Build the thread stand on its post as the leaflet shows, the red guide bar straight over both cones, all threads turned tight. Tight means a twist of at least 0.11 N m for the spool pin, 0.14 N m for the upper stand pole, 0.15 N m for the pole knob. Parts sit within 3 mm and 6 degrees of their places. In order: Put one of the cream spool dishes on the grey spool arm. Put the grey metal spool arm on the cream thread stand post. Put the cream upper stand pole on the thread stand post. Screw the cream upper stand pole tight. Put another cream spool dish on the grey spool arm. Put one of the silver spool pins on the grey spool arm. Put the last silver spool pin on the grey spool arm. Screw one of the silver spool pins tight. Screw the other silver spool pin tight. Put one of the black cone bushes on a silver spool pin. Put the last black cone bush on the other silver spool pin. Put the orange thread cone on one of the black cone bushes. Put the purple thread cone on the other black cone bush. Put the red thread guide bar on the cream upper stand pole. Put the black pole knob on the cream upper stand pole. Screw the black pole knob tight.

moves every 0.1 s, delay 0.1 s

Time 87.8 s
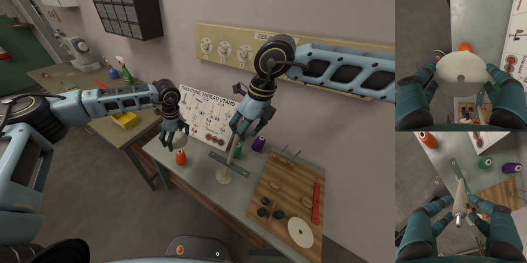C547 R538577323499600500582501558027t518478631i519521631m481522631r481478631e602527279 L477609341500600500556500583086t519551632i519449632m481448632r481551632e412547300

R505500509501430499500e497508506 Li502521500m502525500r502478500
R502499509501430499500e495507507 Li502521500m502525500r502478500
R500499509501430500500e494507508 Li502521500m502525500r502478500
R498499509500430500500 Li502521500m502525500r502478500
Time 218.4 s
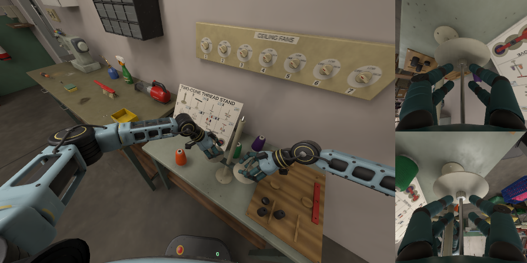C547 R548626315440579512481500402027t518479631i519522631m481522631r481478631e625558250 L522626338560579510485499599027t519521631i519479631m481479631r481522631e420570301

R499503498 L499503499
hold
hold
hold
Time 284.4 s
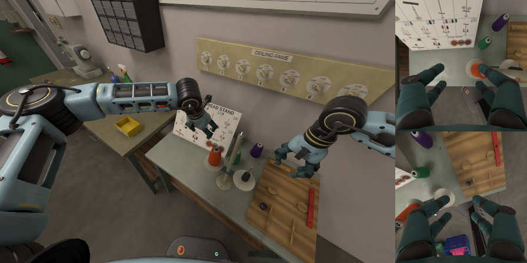C547 R578600306500600500559500419039t519473631i519528631m481527631r481473631e626549247 L505599345521593531583500444059t519537631i519462631m481463631r481537631e421543304

R501507509501498498500t500494500i500506500m500507500r500493500 L490506502497497502500
R503515518502497497500t500487500i500512500m500513500r500487500 L480514505494493504500
R505526533504494495500 L466524510489488507500
R507534544506493493500r500491500 L455533515485484508500
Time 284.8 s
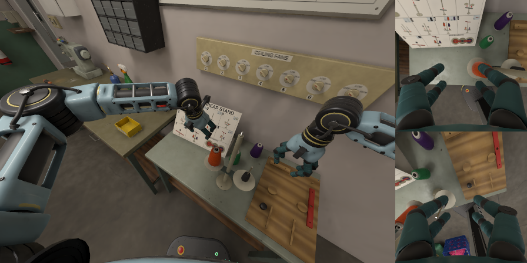C547 R578602309501600501561500420048t519468631i519532631m481531631r481469631e626549249 L503601346518594529585500447059t519537631i519462631m481463631r481537631e421544304

R508540552507491492500 L448538518482481509500
R509542554508491492500 L447539518481481508500
R509542554509490492500 L454534514483484507500
R510542553509490492500e481509534 L464525510487488505500
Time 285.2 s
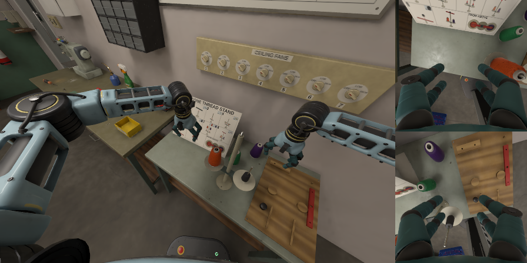C547 R581615325509599507568499426063t519460631i519539631m481539631r481460631e622552260 L487613351505599512594499465059t519537631i519462631m481463631r481537631e420549303

R510542553509490492500e479510533 L479514505493492503500
R511541554510490492500 L490506501
R511541554510490492500
R511542553510491493500 L499500499500500500500
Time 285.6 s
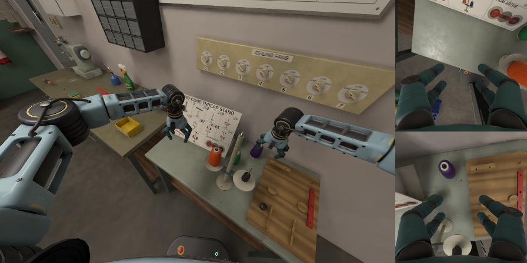C547 R585630344516597517576499434064t519460631i519540631m481540631r481460631e615555271 L478620354500600500597500476059t519537631i519462631m481463631r481537631e420552303

R509543547510492494500
R507541539509493495500
R505528524506495496500
R502514511
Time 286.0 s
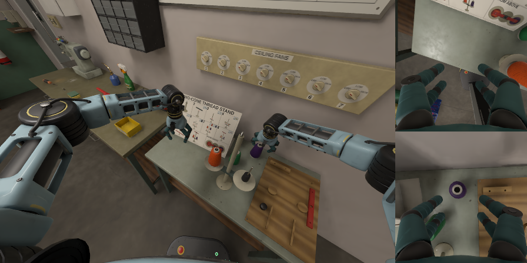C547 R588644361520594527581500442064t519460631i519540631m481540631r481460631e605563281 L477620354500600500597500476059t519537631i519462631m481463631r481537631e420552303

hold
hold
hold
hold
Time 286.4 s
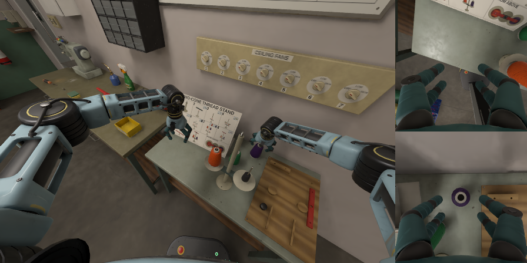C547 R589648365521593530583499444064t519460631i519540631m481540631r481460631e603565282 L477620354500600500597500476059t519537631i519462631m481463631r481537631e420552303

R500507500
R500516500
R500527499
R499533499
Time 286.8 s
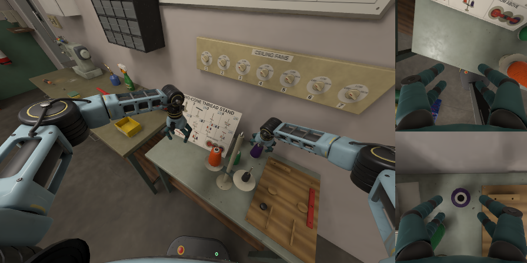C547 R589650365521593531583500444064t519460631i519540631m481540631r481460631e602566283 L477620354500600500597500476059t519537631i519462631m481463631r481537631e420552303

R500532499
R499526499
R499515499
R500506498
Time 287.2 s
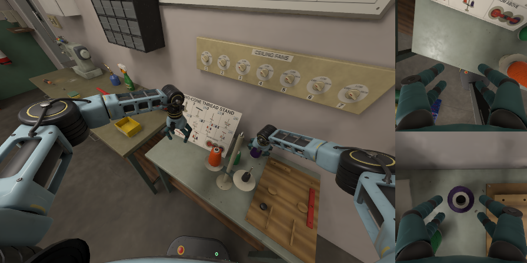C547 R589661365521593530583500444064t519460631i519540631m481540631r481460631e597572284 L477620354500600500597500476059t519537631i519462631m481463631r481537631e420552303

hold
hold
hold
hold
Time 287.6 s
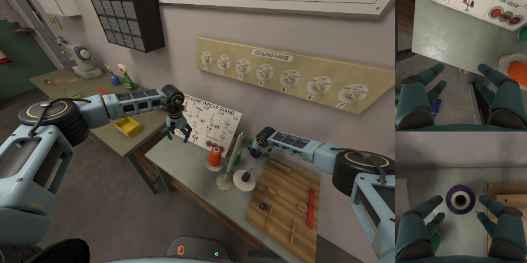C547 R589663365521593531583500444064t519460631i519540631m481540631r481460631e597573284 L477620354500600500597500476059t519537631i519462631m481463631r481537631e420552303

hold
hold
hold
R499499498
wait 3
Rt500512500i500488500m500488500r500512500
hold
Rt500512500i500488500m500488500r500512500
Rt500500499i500499500m500499500r500501500
Rt500504499i500492499m500495499r500505499
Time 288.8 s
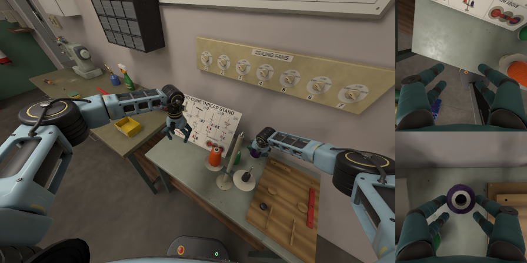C547 R589663365521593531583500444048t519468631i519532631m481530631r481470631e597573284 L477620354500600500597500476059t519537631i519462631m481463631r481537631e420552303

Rt500509498i500484497m500488497r500512497
Rt500513497i500480495m500483495r500517495
hold
R499491498t500517497i500477494m500488496r500512496
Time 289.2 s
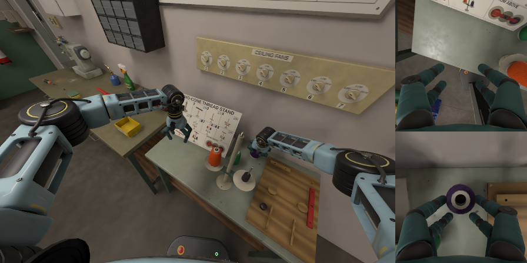C547 R589663365521593531583500444046t519469630i519531631m481520629r481479629e597573284 L477620354500600500597500476059t519537631i519462631m481463631r481537631e420552303

R498477497m500493498r500507498
R496463491m500496499r500504499
R493453481
R489448471
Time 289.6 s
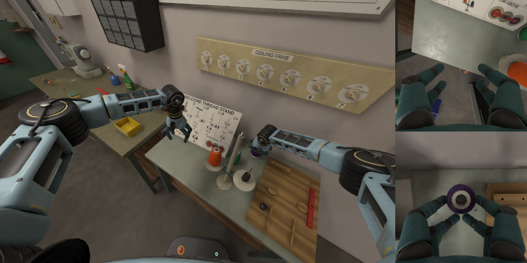C547 R588657364521593531583500444045t519470631i519531631m481509626r481490626e600570283 L477620354500600500597500476059t519537631i519462631m481463631r481537631e420552303

R486446464
R485446461
R484446460e524474476
R484446461
